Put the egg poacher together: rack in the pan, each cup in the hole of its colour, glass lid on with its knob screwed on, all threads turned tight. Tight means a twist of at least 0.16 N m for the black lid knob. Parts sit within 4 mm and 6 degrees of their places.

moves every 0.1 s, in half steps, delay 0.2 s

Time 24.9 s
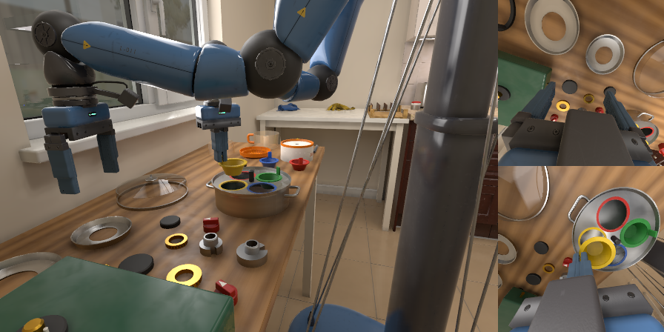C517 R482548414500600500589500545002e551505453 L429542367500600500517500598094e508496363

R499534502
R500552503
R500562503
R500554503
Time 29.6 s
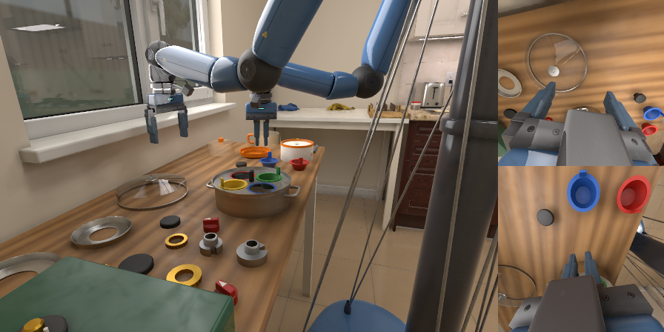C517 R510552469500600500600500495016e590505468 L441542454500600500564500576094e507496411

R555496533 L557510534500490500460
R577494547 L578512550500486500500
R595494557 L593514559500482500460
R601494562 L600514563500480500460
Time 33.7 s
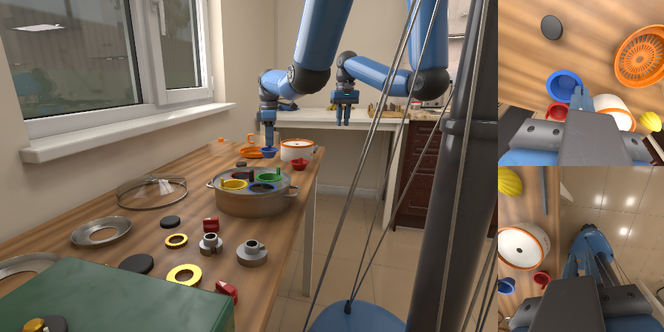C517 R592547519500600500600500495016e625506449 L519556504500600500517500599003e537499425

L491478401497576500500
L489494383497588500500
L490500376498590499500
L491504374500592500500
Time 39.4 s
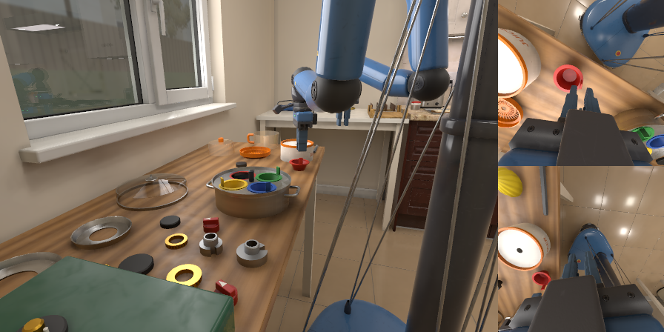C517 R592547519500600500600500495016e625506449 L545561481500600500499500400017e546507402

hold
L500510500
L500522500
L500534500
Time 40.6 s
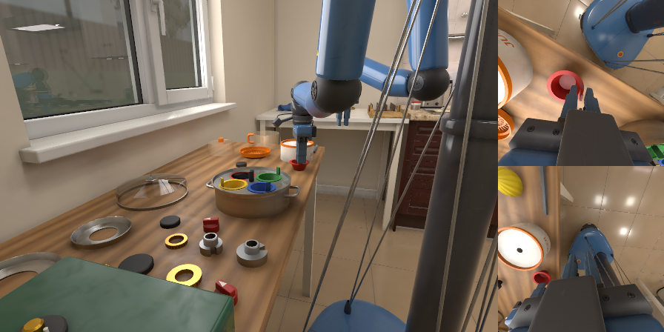C517 R592547519500600500600500495016e625506449 L545571481500600500499500400016e546507402

L500496500
L500484500
L500464500
L500438500
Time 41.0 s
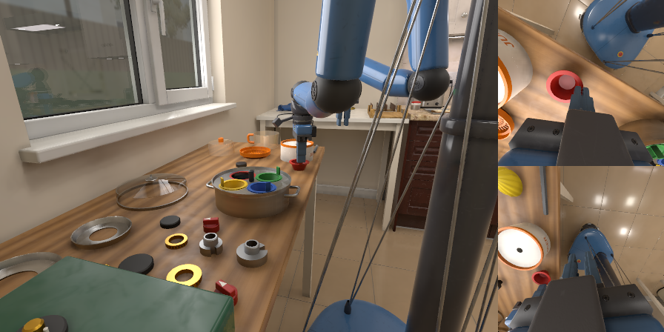C517 R592547519500600500600500495016e625506449 L545570481500600500499500400003e546507402

L498416499
L490414493500492500500
L479426485500478500500
L471450479500448500500
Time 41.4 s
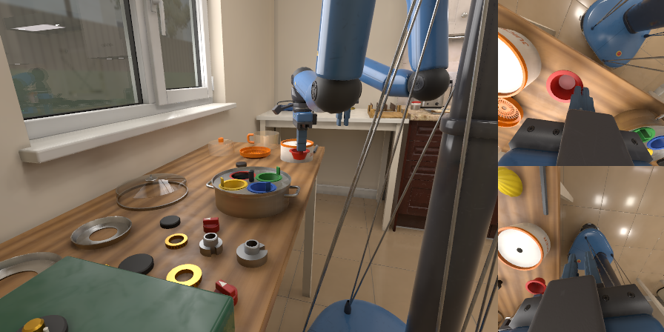C517 R592547519500600500600500495016e625506449 L544556481500600500500500400003e546507402

L463474476498418499500
L458492469497404500500
L452500464499402502500
L450502463500402500500
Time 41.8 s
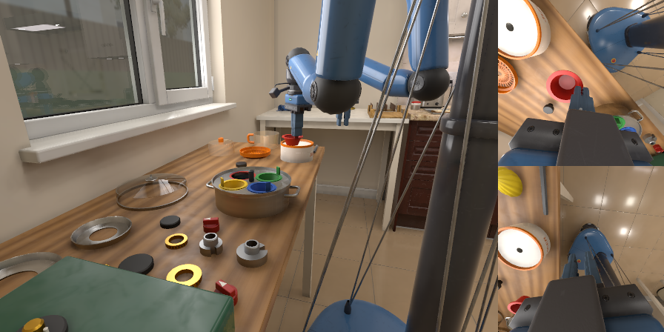C517 R592547519500600500600500495016e625506449 L539546477501600501536500407003e545508400

L450502463500402500500
L450502466500402500500
L449502465499402502500
L449500465499402502500
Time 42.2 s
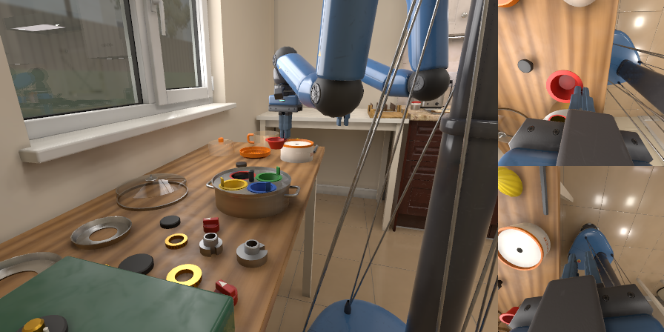C517 R592547519500600500600500495016e625506449 L527547468500600500594500465003e544508392

L450502463500402500500
L450502463500402500500
L452502464500402500500
L452502464499402502500
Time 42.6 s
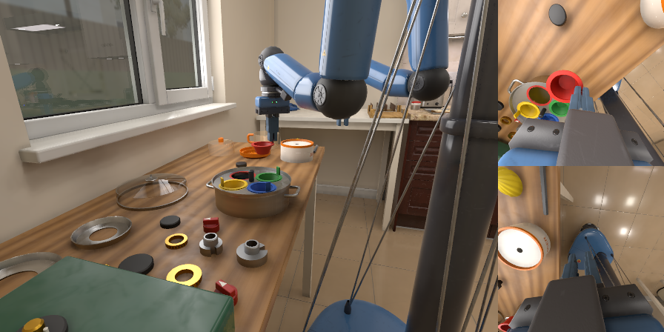C517 R592547519500600500600500495016e625506449 L515547460500600500593499538003e545509388

L450502463499402502500
L449500465500402500500
L449500465500402500500
L450502463500402500500
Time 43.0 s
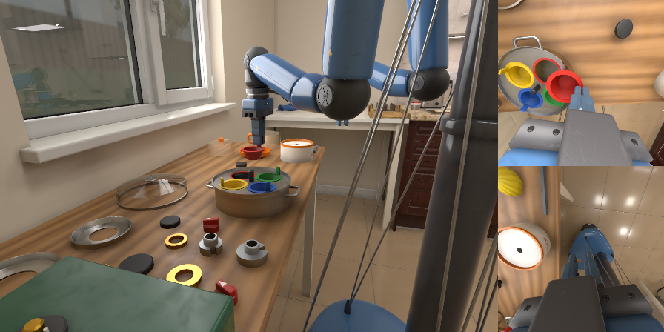C517 R592547519500600500600500495016e625506449 L504548452500600500542500591003e545509387

L453502466499404502500
L461500472499422502500
L473500480500446500500
L485500489500472500500
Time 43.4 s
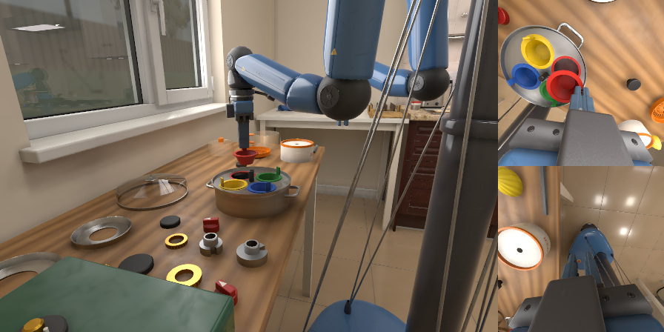C517 R592547519500600500600500495016e625506449 L494548445500600500472500596003e545509387

hold
hold
L502500501500500500500
hold
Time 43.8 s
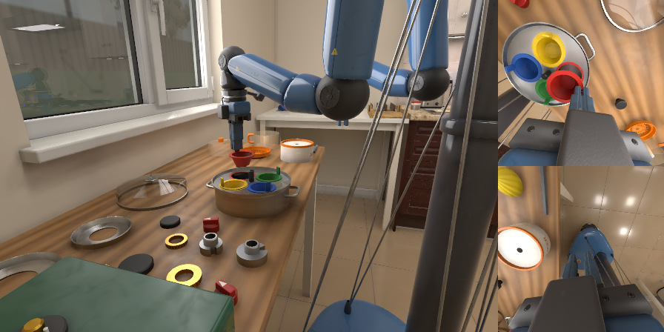C517 R592547519500600500600500495016e625506449 L491548443500600500455500589003e545509387

L500502500
L500516500
L500534500
L500552500
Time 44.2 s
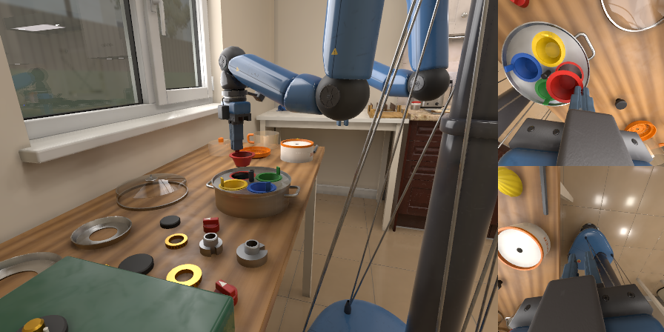C517 R592547519500600500600500495016e625506449 L491550443500600500454500589003e545509387

L500562500
L500552500
L500534500
L501516498
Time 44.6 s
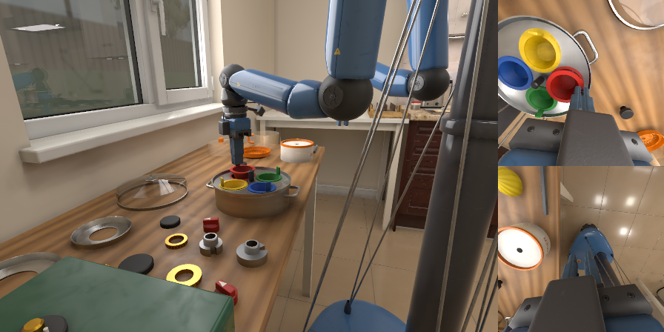C517 R592547519500600500600500495016e625506449 L491561443500600500454500589003e546509385

hold
hold
hold
L500500500500500500514
hold
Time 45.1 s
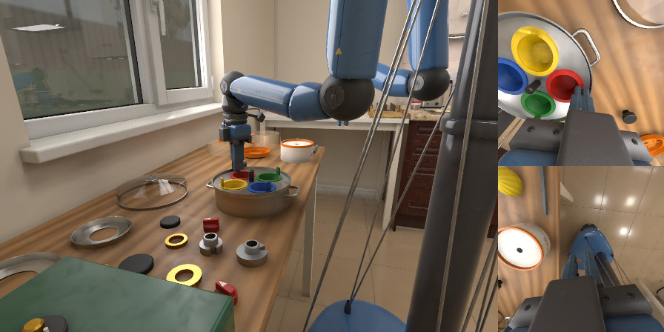C517 R592547519500600500600500495016e625506449 L491563443500600500454500589003e546509385

hold
hold
L500492500
L500478500
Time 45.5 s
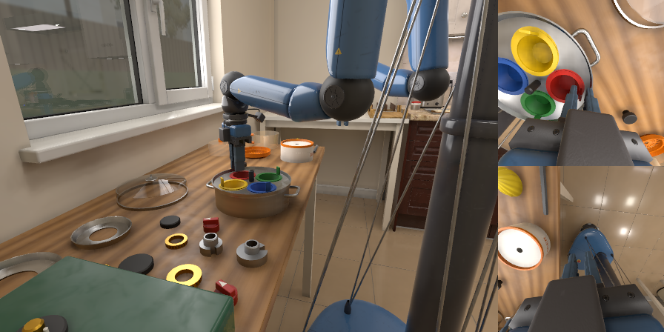C517 R592547519500600500600500495016e625506449 L491563443500600500454500589017e546509385

L500460507500500500533
L501444518
L503454547
L501482583
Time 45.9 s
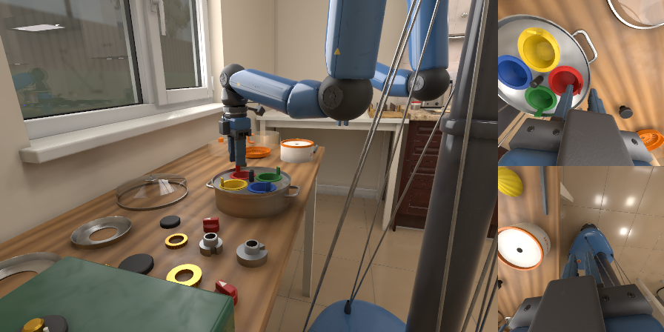C517 R592547519500600500600500495016e625506449 L491557444500600500454500589038e546509386

L502502608
L504508617
L502510618
L504510617
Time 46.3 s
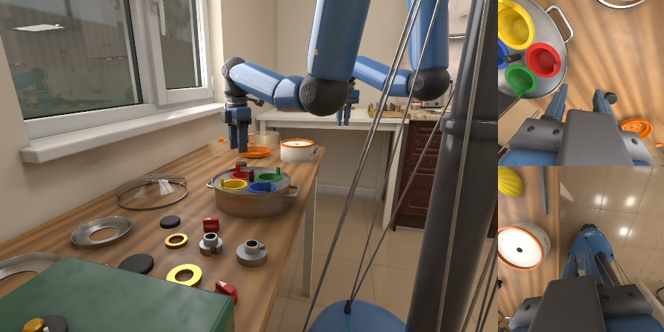C517 R592547519500600500600500495016e625506449 L492554466500600500454500589050e536507401

L504524602
L502548576
L501558543
L500548517
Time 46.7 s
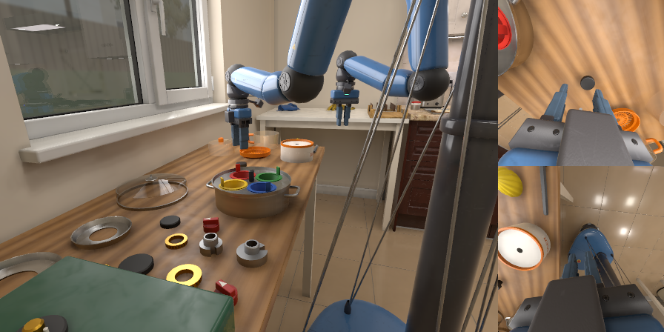C517 R592547519500600500600500495016e625506449 L492560488500600499454501589050e529501417

L499530502
L500512497
hold
L500500500
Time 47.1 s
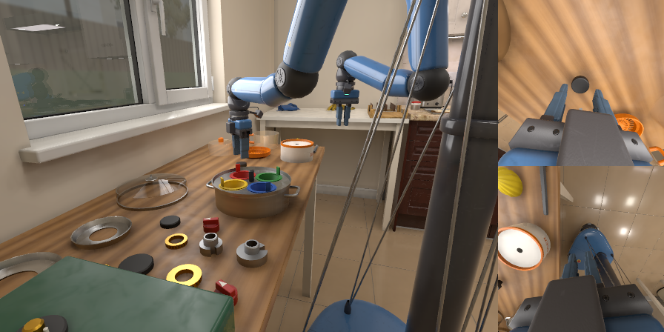C517 R592547519500600500600500495016e625506449 L492567490500600500454500589050e529500419

hold
L500506500
L500518500
L500532500
L500544500
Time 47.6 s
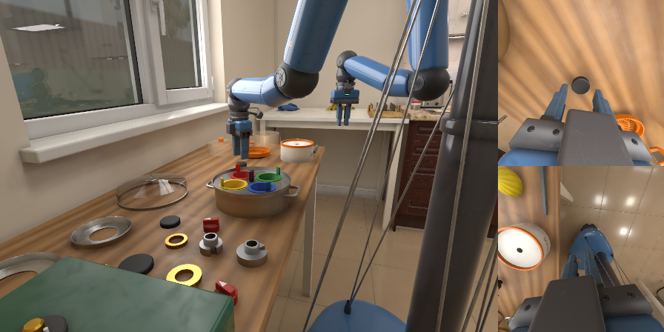C517 R592547519500600500600500495016e625506449 L492568490500600500454500589050e529500419

L501544498
L501536498
L500522500500500500477
hold
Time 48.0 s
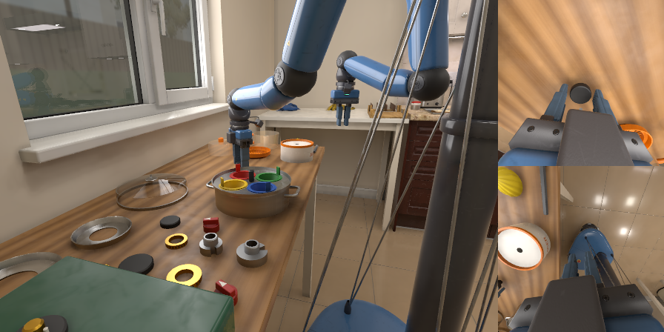C517 R592547519500600500600500495016e625506449 L492577490500600500454500589050e528499421

hold
hold
hold
L500500500
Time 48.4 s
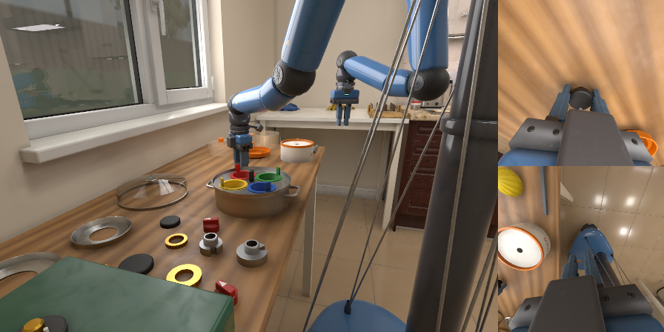C517 R592547519500600500600500495016e625506449 L492579490500600500454500589038e528499422

L500492500
L500478500
L500454500
L500428500
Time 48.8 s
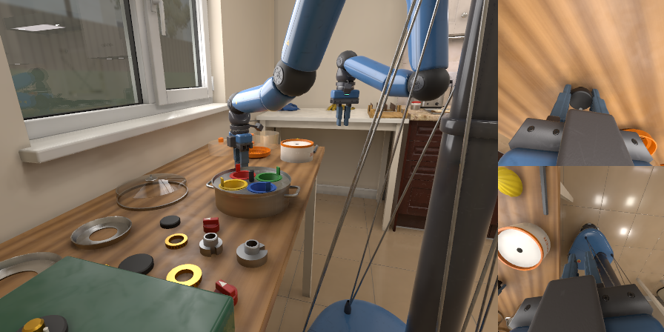C517 R592547519500600500600500495016e625506449 L492577490500600500454500589038e528499421

L495414496500498500500
L488414489498496499500
L467430474498476499500
L440458451500442500500
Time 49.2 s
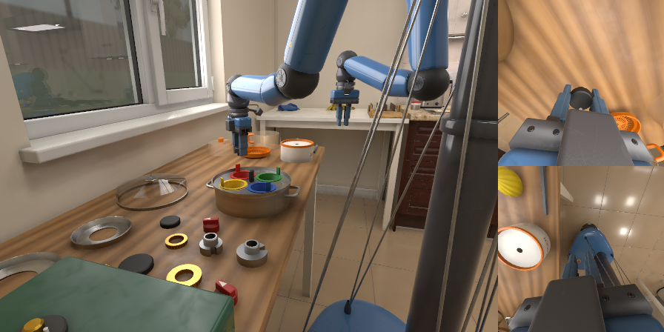C517 R592547519500600500600500495016e625506449 L491560489500600500453500588038e529500418

L421484435500418500500
L412498428498412499500
L407502424497414500500
L407502424499414502500
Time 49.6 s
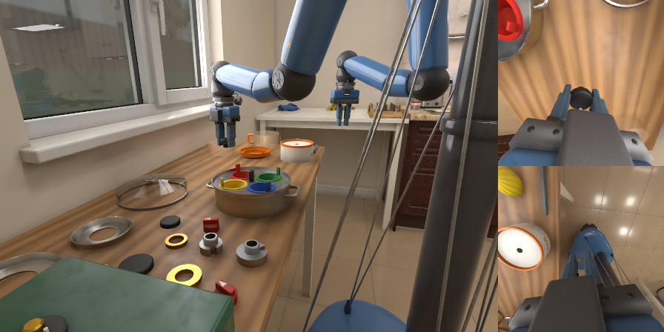C517 R592547519500600500600500495016e625506449 L475555476501600500414501552038e524501413

L408504425499414502500
L408504425499414502500
L410502424499414502500
L408502425499414502500
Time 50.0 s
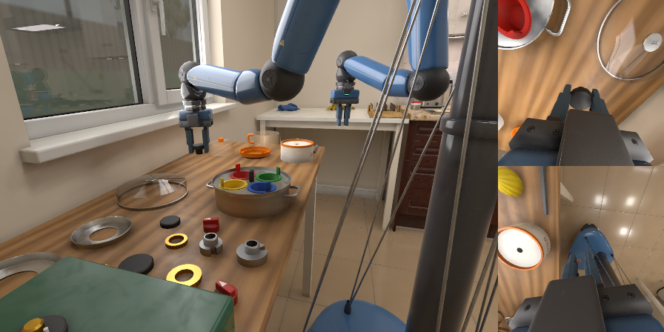C517 R592547519500600500600500495016e625506449 L455556460501600500401501488038e517500409

L412504428500418500500
L415502430500422500500
L431502445499436502500
L456500462499456502500
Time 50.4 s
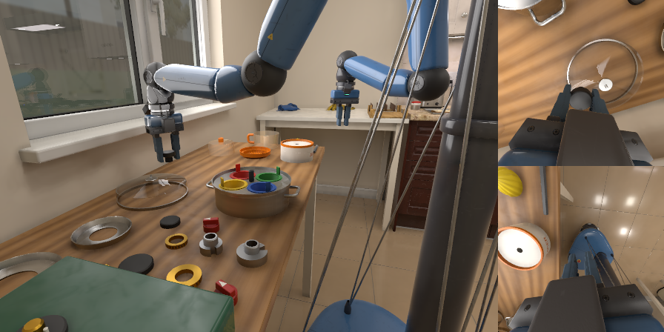C517 R592547519500600500600500495016e625506449 L438556445501600500422501437038e509498407

L477500481499476502500
L490498493
hold
L502498501500500500500
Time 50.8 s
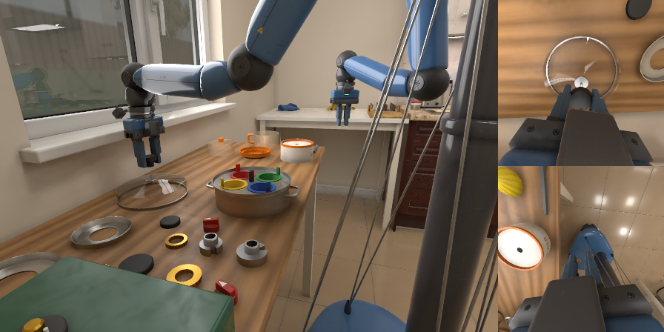C517 R592547519500600500600500495016e625506449 L429557438500600500443500418038e501494405

hold
hold
L500512500500498500500
L500524500
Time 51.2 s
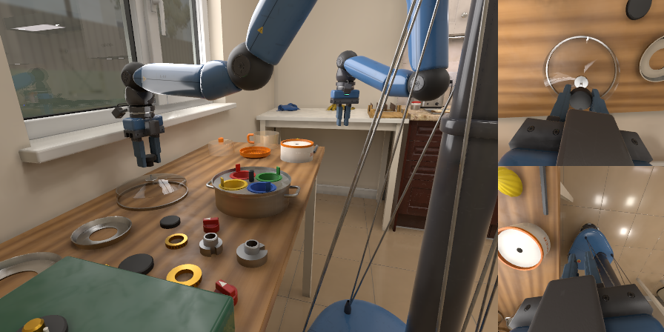C517 R592547519500600500600500495016e625506449 L429556438500600500444500417038e501494405

L500530500500498500500
L500532500
L500528500
L500520500
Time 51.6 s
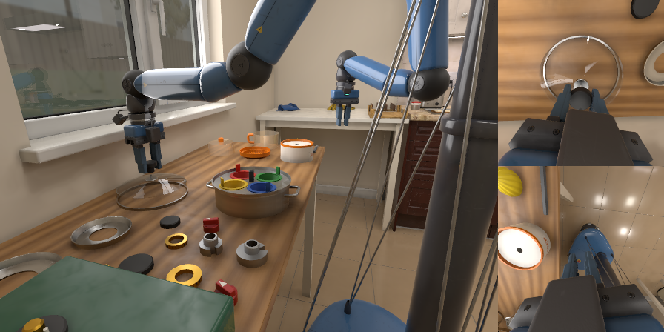C517 R592547519500600500600500495016e625506449 L429563438501600500445500417038e501494406

L500510500
L500506500
hold
hold
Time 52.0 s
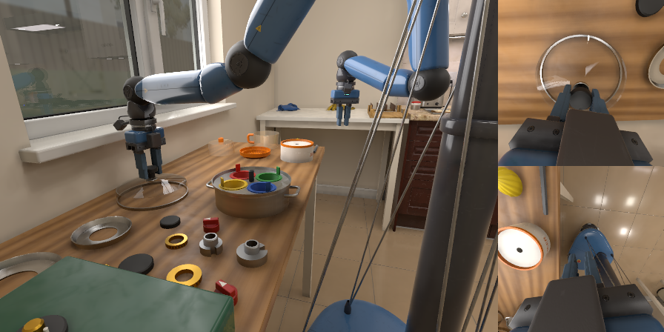C517 R592547519500600500600500495016e625506449 L429565438500600500445500417038e500493406

L500506500502546501500
L500506500502594501500
L500506500500612500500
L500506500500614500500
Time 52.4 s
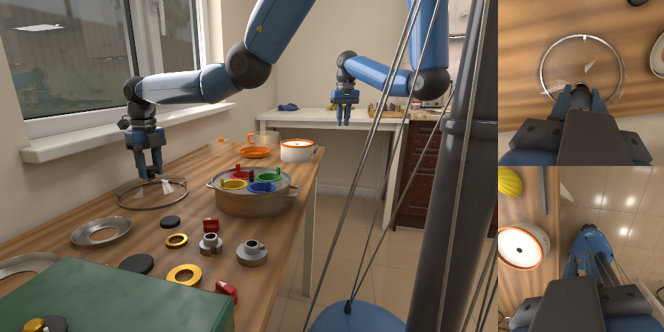C517 R592547519500600500600500495016e625506449 L429565438500600500420500440038e501493406

L500506500500614500500
L500506500500614500500
L500506500500614500500
L500506500500614500500
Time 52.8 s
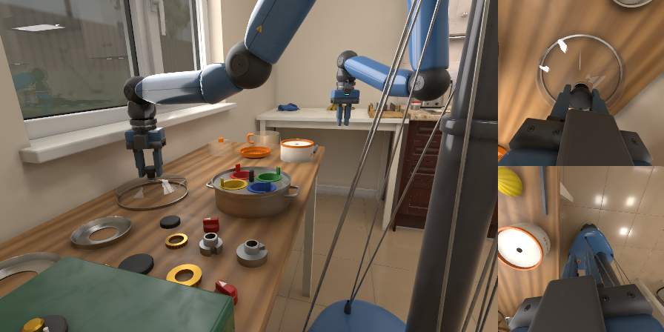C517 R592547519500600500600500495016e625506449 L429565438500600500402500520038e501493406

L500506500500614500500
L500506500500614500500
L500506500500614500500
L500506500500614500500
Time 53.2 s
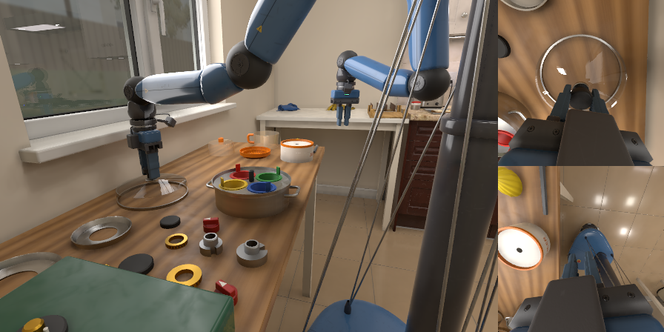C517 R592547519500600500600500495016e625506449 L429565438500600500451500587038e501494406

L500506500500614500500
L500506500500614500500
L500506500500616500500
L500506500500616500500
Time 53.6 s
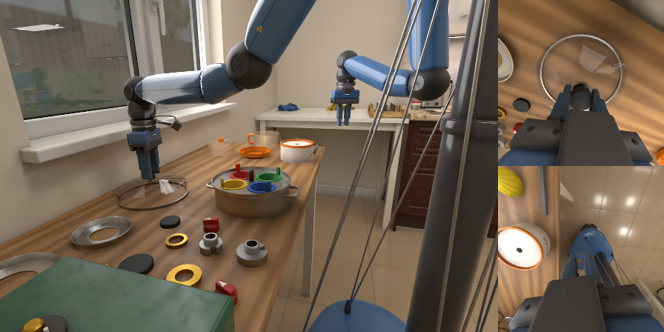C517 R592547519500600500600500495016e625506449 L429565438500600500533500594038e501494406

L500506500500614500500
L500506500500614500500
L500506500500614500500
L500506500500614500500
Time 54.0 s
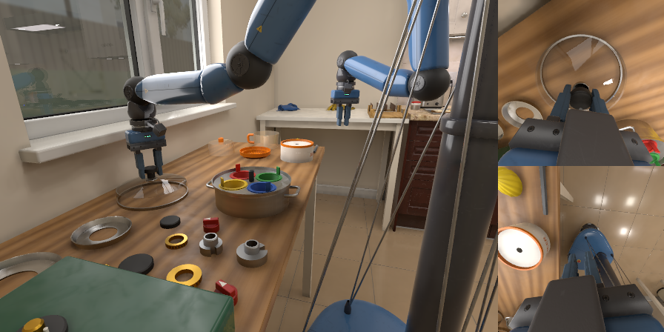C517 R592547519500600500600500495016e625506449 L429565438500600500593500537038e501494406

L500506500500614500500
L500506500500614500500
L500506500500614500500
L500506500500614500500
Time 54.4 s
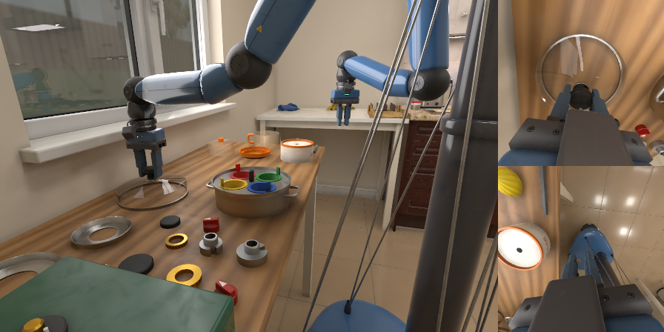C517 R592547519500600500600500495016e625506449 L429565438500600500593500464038e500493406

L500506500500614500500
L500506500500614500500
L500506500500614500500
L500506500500606500500
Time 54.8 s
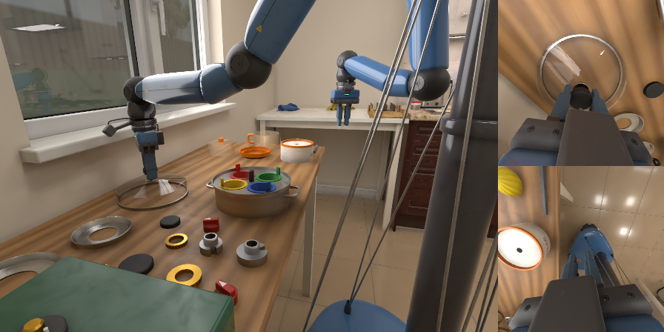C517 R592547519500600500600500495016e625506449 L429565438500600500524500403038e500493406

L500506500500568500500
L500506500500526500500
hold
hold
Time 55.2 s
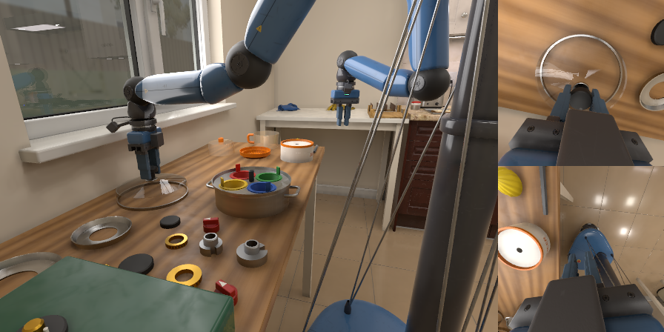C517 R592547519500600500600500495016e625506449 L429565438500600500474500403038e500493406

L500506500500500500510
L500506500500500500509
hold
hold
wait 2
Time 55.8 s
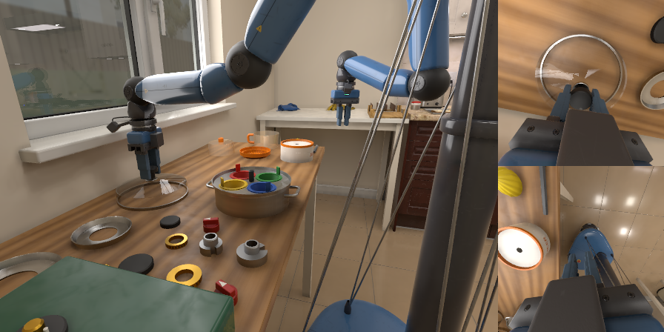C517 R592547519500600500600500495016e625506449 L429566438500600500474500404047e500493406

L500500500500492500500
L503498500500450500500
L501494498500406500500
L500496500500386500500
